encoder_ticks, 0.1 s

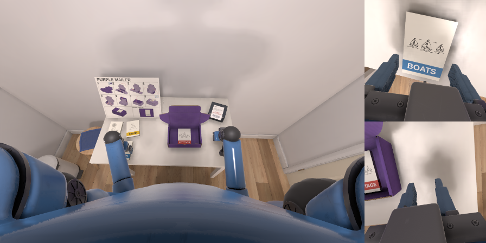R joints -2 -11 117 0 -86 0, 437 -205 931, 35 1 -94, 3 -100 0, 36. L joints 26 -7 100 -7 -87 -26, 367 384 847, 3 15 -99, 1 -99 -15, 94. Torso joints 789. Base. Camera 95 1 1699, 50 1 -86, 3 -100 0
2026,1920,3378,2047,1075,2052,36,2343,1969,3183,1972,1054,1757,94,789,0,0,2048

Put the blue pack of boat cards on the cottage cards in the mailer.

2028,1919,3380,2048,1075,2051,36,2335,2000,3111,1971,1095,1770,94,789,0,0,2048
